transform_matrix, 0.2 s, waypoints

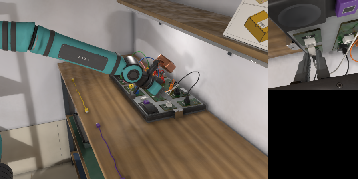R 727 -309 78, 69 -28 -67, 38 92 0, 13. Base. Camera -136 -1011 616, 63 66 -41, 72 -69 -1
matrix: -0.616 0.384 0.687 0.727 0.258 0.923 -0.284 -0.309 -0.744 0.002 -0.668 0.078; gripper: 0.013
base: 0.000 0.000 0.000

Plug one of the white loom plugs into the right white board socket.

matrix: -0.672 0.384 0.633 0.729 0.282 0.923 -0.261 -0.311 -0.685 0.003 -0.728 0.071; gripper: 0.003
